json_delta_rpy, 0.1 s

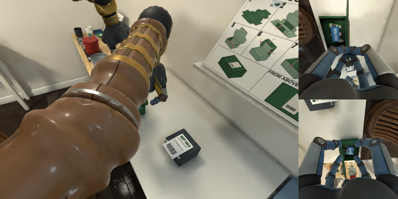R 652 -230 268, 0 21 -98, -65 75 16, 62, tips 0 -40 178, 41 0 178, 0 42 178, -41 0 178. L 679 15 302, 24 0 -97, 68 71 17, 3, tips 0 13 177, 9 2 178, -3 -9 177, -12 2 178. Base. Camera 473 -594 651, 36 62 -70, 88 -47 3

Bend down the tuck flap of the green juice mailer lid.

{"right": {"grip": 0.30, "thumb": {"thumb_x": 0.0, "thumb_y": 2.7, "thumb_z": -1.3}, "index": {"index_x": -2.6, "index_y": 0.0, "index_z": -1.3}, "middle": {"middle_x": 0.3, "middle_y": -2.1, "middle_z": -1.3}, "ring": {"ring_x": 2.6, "ring_y": 0.0, "ring_z": -1.3}}, "left": {"position": {"x": -4.5, "y": 0.0, "z": -7.9}, "rotation": {"roll": 0.3, "pitch": -4.4, "yaw": 0.0}, "grip": 0.00}}
